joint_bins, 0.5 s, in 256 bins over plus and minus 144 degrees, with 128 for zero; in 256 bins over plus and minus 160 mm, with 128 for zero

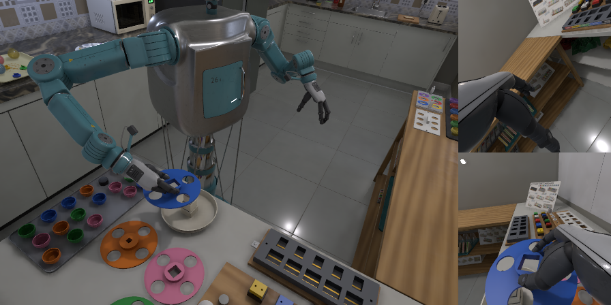R joints -67 63 43 116 -54 28 169, 316 -380 1027, 11 72 -69, 99 -15 0, 32, tips 15 14 124, 16 77 125, 6 45 63. L joints 4 44 -3 144 32 -96 36, 360 283 1053, 0 0 -100, -100 0 0, 96, tips 15 12 123, 21 -106 124, 4 -106 125. Torso joints 421. Base. Camera 842 -706 1632, -54 58 -61, 69 72 8

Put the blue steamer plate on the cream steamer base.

139 134 117 128 128 134 123 43 128 128 128 128 128 128 128 128 128 128 128 128 128 128 128 128 255 128 128 128 128 128 128 128 128 128 129 128 128 128
